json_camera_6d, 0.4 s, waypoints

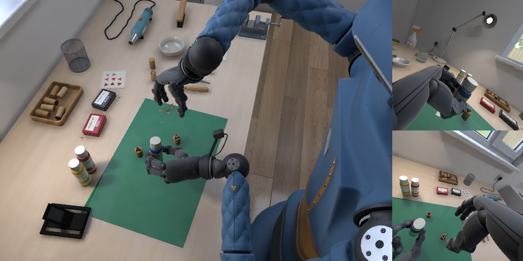R -66 -66 852, 0 71 71, -70 -51 51, 58, tips 16 9 123, 27 84 125, 6 83 125, -13 41 66. L -108 66 885, -66 -31 69, 74 -44 51, 28, tips 19 -23 123, 25 -67 125, 6 -67 125, -14 -43 56. Camera 863, -1 -58 -81
{"right": {"position": [-0.066, -0.066, 0.852], "rotation": [-0.716, 0.491, -0.497, -0.698, -0.507, 0.506], "gripper": 0.058, "thumb": [0.016, 0.009, 0.123], "index": [0.027, 0.084, 0.125], "middle": [0.006, 0.083, 0.125], "ring": [-0.013, 0.041, 0.066]}, "left": {"position": [-0.108, 0.066, 0.885], "rotation": [-0.145, -0.844, -0.516, 0.740, -0.439, 0.510], "gripper": 0.028, "thumb": [0.019, -0.023, 0.123], "index": [0.025, -0.067, 0.125], "middle": [0.006, -0.067, 0.125], "ring": [-0.014, -0.043, 0.056]}}

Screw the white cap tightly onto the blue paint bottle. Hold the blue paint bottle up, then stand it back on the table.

{"right": {"position": [-0.056, -0.101, 0.865], "rotation": [-0.480, 0.654, -0.585, -0.877, -0.343, 0.336], "gripper": 0.058, "thumb": [0.016, 0.009, 0.123], "index": [0.027, 0.084, 0.125], "middle": [0.006, 0.083, 0.125], "ring": [-0.013, 0.041, 0.066]}, "left": {"position": [-0.157, 0.106, 0.856], "rotation": [-0.118, -0.825, -0.553, 0.904, -0.320, 0.285], "gripper": 0.013, "thumb": [0.021, -0.053, 0.113], "index": [0.024, -0.051, 0.120], "middle": [0.006, -0.052, 0.118], "ring": [-0.014, -0.043, 0.056]}}
